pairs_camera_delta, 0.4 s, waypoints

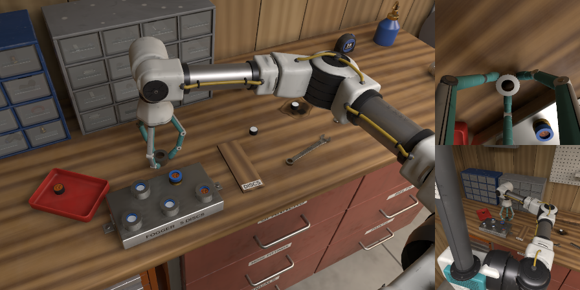R -148 32 946, -4 69 72, 76 49 -43, 35, tips 0 -23 198, 20 12 199, -21 13 199. Camera 725, 4 -69 -72

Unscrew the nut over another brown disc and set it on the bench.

position x=+0 y=+3 z=+3 rotation rx=+0.1 ry=-0.1 rz=+0.0 grip=+4 thumb thumb_x=+0 thumb_y=-2 thumb_z=+0 index index_x=+1 index_y=+0 index_z=+0 middle middle_x=-2 middle_y=+1 middle_z=+0
